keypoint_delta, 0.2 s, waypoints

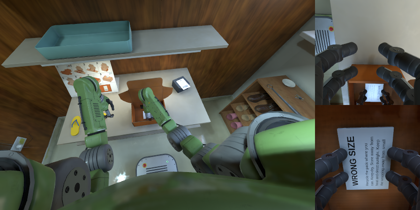R -66 761 376, 1 100 0, 15 0 -99, 51, tips 18 -33 146, 18 34 146, -18 33 147, -18 -36 147. L -308 605 308, 0 100 0, -15 0 99, 26, tips 19 21 147, 18 -21 146, -18 -21 146, -18 21 147. Base. Camera 788, 0 86 51, 100 0 0

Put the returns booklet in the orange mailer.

R501505499501500487496501516t500506499i500488498m500488498r500514498 L500500500499500505500500496t500500500i500500500m500500500r500500500 B500500500
